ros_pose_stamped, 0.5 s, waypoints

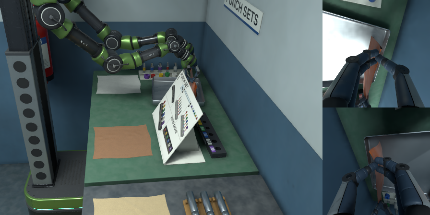R 793 -47 967, 27 -2 -96, -96 9 -27, 0, tips 0 -4 142, 12 5 145, -12 5 145. L 811 137 966, 27 1 -96, 96 6 27, 0, tips 0 6 145, 12 -3 146, -12 -4 147. Base. Camera 408 -1689 1798, 11 85 -52, 99 -10 4
right_pose: {position: {x: 0.7935, y: -0.0465, z: 0.9674}, orientation: {x: -0.669, y: 0.731, z: -0.100, w: 0.094}}
right_gripper: {position: 0.0000}
right_thumb: {thumb_x: 0.0000, thumb_y: -0.0044, thumb_z: 0.1425}
right_index: {index_x: 0.0115, index_y: 0.0049, index_z: 0.1450}
right_middle: {middle_x: -0.0115, middle_y: 0.0049, middle_z: 0.1446}
left_pose: {position: {x: 0.8107, y: 0.1370, z: 0.9662}, orientation: {x: 0.680, y: 0.720, z: 0.100, w: 0.095}}
left_gripper: {position: 0.0000}
left_thumb: {thumb_x: 0.0000, thumb_y: 0.0060, thumb_z: 0.1452}
left_index: {index_x: 0.0115, index_y: -0.0027, index_z: 0.1465}
left_middle: {middle_x: -0.0115, middle_y: -0.0036, middle_z: 0.1469}
base: {forward: 0.0000, left: 0.0000, turn_left: 0.000}

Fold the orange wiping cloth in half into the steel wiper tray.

right_pose: {position: {x: 0.7686, y: -0.0440, z: 0.9374}, orientation: {x: -0.668, y: 0.730, z: -0.103, w: 0.097}}
right_thumb: {thumb_x: 0.0000, thumb_y: 0.0116, thumb_z: 0.1335}
right_index: {index_x: 0.0115, index_y: -0.0098, index_z: 0.1375}
right_middle: {middle_x: -0.0115, middle_y: -0.0079, middle_z: 0.1383}
left_pose: {position: {x: 0.7859, y: 0.1396, z: 0.9362}, orientation: {x: 0.680, y: 0.719, z: 0.104, w: 0.099}}
left_thumb: {thumb_x: 0.0000, thumb_y: -0.0173, thumb_z: 0.1313}
left_index: {index_x: 0.0115, index_y: 0.0155, index_z: 0.1370}
left_middle: {middle_x: -0.0115, middle_y: 0.0152, middle_z: 0.1365}
base: {forward: 0.0001, left: 0.0002, turn_left: 0.000}
